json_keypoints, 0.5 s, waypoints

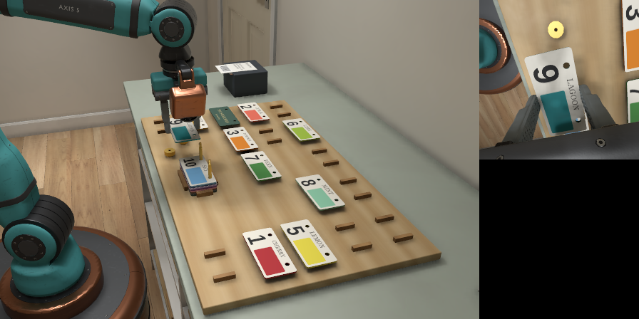R 433 38 107, 0 1 -100, 92 40 1, 54. Camera 665 -916 565, -9 87 -49, 99 11 0
{"arm": {"points": [432.9, 36.2, 227.4, 399.1, 23.2, 107.2, 466.9, 52.7, 107.6]}}

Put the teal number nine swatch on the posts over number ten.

{"arm": {"points": [477.8, -41.6, 223.9, 448.4, -53.8, 103.9, 507.1, -28.3, 104.0]}}
